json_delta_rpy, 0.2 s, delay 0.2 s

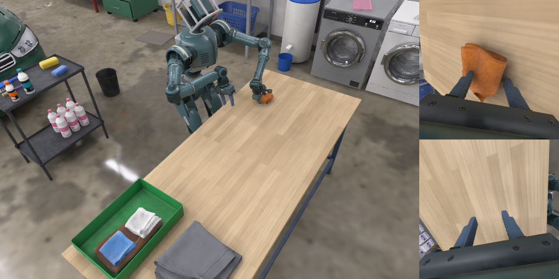R 408 -197 202, 27 0 -96, -96 0 -27, 51. L 438 166 33, -1 53 -85, 2 -85 -53, 63. Base. Camera 1276 -1419 1350, -47 55 -69, 79 61 -4

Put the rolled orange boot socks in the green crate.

{"left": {"position": {"x": 0.2, "y": 2.0, "z": -1.2}, "rotation": {"roll": 0.0, "pitch": 0.1, "yaw": 0.0}, "grip": 0.53}}
